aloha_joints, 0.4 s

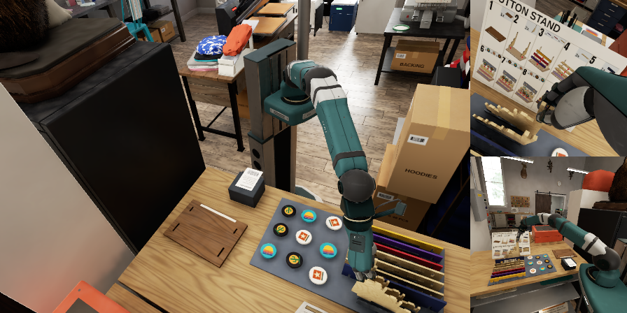R joints 37 61 47 42 39, 692 -435 1113, 22 30 -93, 37 -90 -20, 1, tips 15 40 125, 23 55 125, 6 56 125. Torso joints 782. Base. Camera 782 -832 1845, -62 39 -68, 63 77 -13
[0.646, 1.062, 0.819, 0.732, 0.673, 0.01, 0.015, 0.040, 0.125, 0.023, 0.055, 0.125, 0.006, 0.056, 0.125, 0.782, 0.000, 0.000, 0.000]

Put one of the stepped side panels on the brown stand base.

[0.745, 0.945, 0.942, 0.712, 0.566, 0.00, 0.016, 0.056, 0.119, 0.022, 0.048, 0.123, 0.005, 0.047, 0.121, 0.782, 0.000, 0.000, 0.000]
